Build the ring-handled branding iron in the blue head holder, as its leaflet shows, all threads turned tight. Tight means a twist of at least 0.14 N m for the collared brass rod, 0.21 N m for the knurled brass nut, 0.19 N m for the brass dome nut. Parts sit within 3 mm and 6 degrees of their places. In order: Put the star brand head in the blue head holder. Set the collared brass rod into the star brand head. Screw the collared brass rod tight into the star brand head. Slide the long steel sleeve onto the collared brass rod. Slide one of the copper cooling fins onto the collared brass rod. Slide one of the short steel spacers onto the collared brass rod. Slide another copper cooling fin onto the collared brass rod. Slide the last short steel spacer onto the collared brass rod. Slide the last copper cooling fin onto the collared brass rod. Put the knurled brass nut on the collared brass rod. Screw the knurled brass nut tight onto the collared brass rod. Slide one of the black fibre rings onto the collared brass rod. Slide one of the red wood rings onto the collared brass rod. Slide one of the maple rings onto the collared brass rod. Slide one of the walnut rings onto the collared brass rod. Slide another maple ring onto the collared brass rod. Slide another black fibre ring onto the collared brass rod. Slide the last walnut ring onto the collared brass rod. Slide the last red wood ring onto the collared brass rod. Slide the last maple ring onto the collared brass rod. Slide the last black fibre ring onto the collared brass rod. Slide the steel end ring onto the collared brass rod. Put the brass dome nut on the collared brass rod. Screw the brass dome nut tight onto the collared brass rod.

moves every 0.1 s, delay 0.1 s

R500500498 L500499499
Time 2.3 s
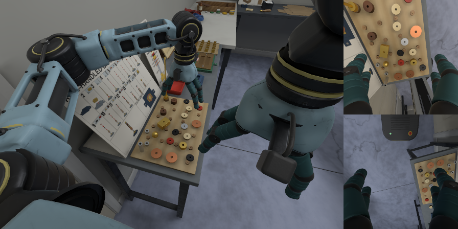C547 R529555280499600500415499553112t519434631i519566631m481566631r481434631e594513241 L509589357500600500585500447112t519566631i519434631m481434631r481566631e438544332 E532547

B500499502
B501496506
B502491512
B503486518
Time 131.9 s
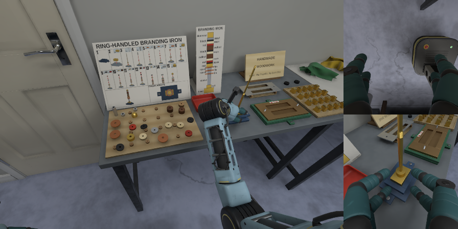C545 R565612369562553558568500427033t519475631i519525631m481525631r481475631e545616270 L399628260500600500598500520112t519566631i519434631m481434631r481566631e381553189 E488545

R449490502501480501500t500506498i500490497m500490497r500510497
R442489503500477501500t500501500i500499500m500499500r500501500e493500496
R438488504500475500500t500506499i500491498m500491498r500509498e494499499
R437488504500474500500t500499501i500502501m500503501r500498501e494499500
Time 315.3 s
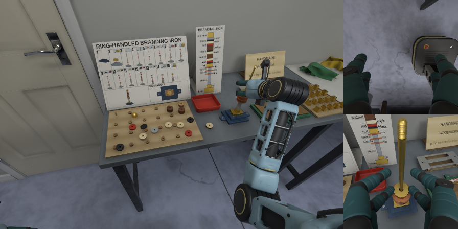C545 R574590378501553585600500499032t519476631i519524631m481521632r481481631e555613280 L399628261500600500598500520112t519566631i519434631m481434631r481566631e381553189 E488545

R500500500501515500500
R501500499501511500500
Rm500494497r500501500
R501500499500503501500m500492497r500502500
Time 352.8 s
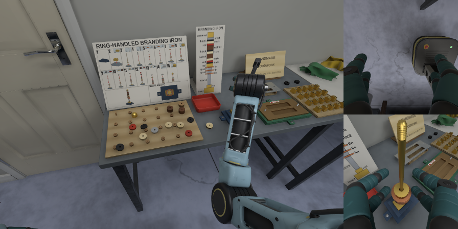C545 R575590377539553575589499454039t519472631i519528631m481527631r481472631e541611280 L399628260500600500598500520112t519566631i519434631m481434631r481566631e381553189 E488545

R503500499501468500500
R503500499501474500500
R502500499501484501500
hold
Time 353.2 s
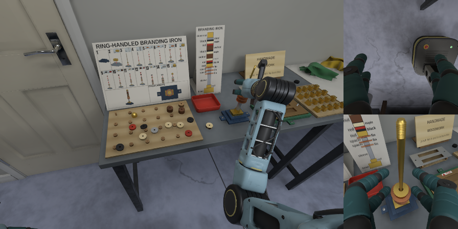C545 R574590377511553584599499487039t519473631i519527631m481527631r481473631e549613279 L399628260500600500598500520112t519566631i519434631m481434631r481566631e381553189 E488545

hold
R500499499500499500500
hold
hold
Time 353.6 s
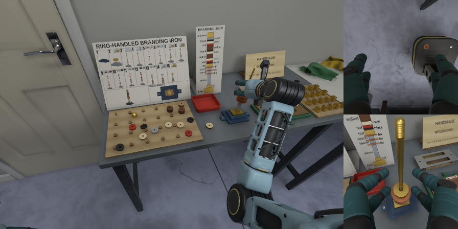C545 R574590377505553585600500494039t519473631i519527631m481527631r481473631e550613280 L399628260500600500598500520112t519566631i519434631m481434631r481566631e381553189 E488545

Rt500505500i500495500m500496500r500505500
hold
Rt500505500i500495500m500496500r500505500
Rt500503500i500496500m500496500r500504500
Rt500503499i500495499m500496499r500505499
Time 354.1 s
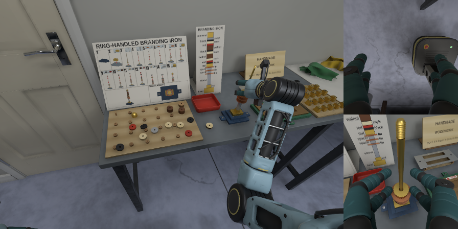C545 R574590377505553585600500494029t519477631i519523631m481524631r481477631e550613280 L399628260500600500598500520112t519566631i519434631m481434631r481566631e381553189 E488545

Rt500509497i500487496m500488497r500513496
Rt500513496i500481493m500481494r500519493
Rt500498501i500503501m500499501r500500501
Rr500499501
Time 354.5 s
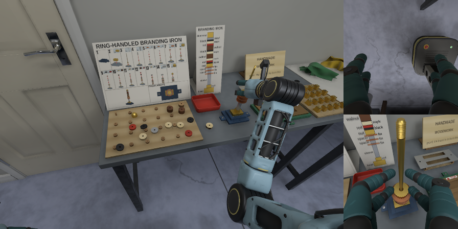C545 R574590377505553585600500494009t519486629i519512628m481521630r481480630e550613280 L399628260500600500598500520112t519566631i519434631m481434631r481566631e381553189 E488545

hold
Rm500498500
hold
hold
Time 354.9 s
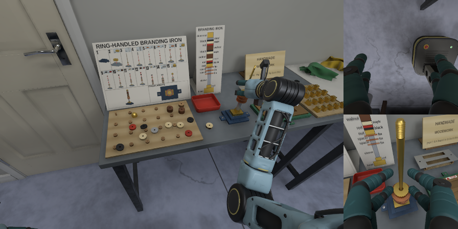C545 R574590377505553585600500494024t519480631i519520631m481522632r481478632e550613280 L399628261500600500598500520112t519566631i519434631m481434631r481566631e381553189 E488545

hold
R501500500m500497499r500502499
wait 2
R501500500t500502499i500497499m500495499r500505499
Rt500507498i500490497m500489497r500512497
Rt500512496i500482494m500481493r500519493
Rt500512495i500481492m500477491r500523491
Rt500495502i500507503m500498500r500501500
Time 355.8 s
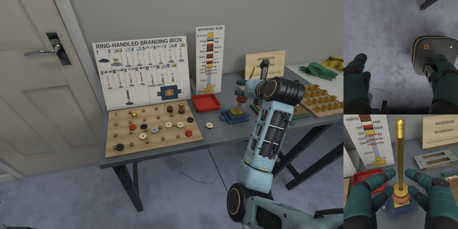C545 R574590377505553585600500494010t519486629i519512629m481520631r481480631e551613280 L399628261500600500598500520112t519566631i519434631m481434631r481566631e381553189 E488545

Ri500513505r500501500
Rr500502500
Rm500497500
Rm500496500r500504500
